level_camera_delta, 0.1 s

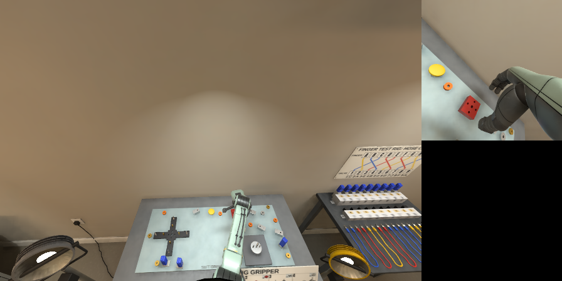R 173 934 548, 20 98 1, -8 0 100, 78, tips 19 7 149, 31 105 150, 8 105 150, -14 48 80. Base. Camera 1069, 0 60 80, 100 0 0

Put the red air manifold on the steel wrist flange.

R499542500501500499501t500500500i500501500m500500500r500500500 B500500500
